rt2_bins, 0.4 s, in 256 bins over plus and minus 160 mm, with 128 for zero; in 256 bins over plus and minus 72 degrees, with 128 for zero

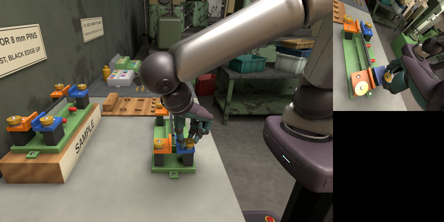R 431 75 98, 0 0 -100, -72 -69 0, 26, tips 15 26 124, 24 67 125, 6 68 126, -10 43 56, -22 42 51. Base. Camera 502 531 408, -3 -90 -44, -100 2 1

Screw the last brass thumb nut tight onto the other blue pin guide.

0 128 128 130 129 128 215 171 128 128 128 128 129 128 128 129 128 128 127 133 128 127 132 128 128 128
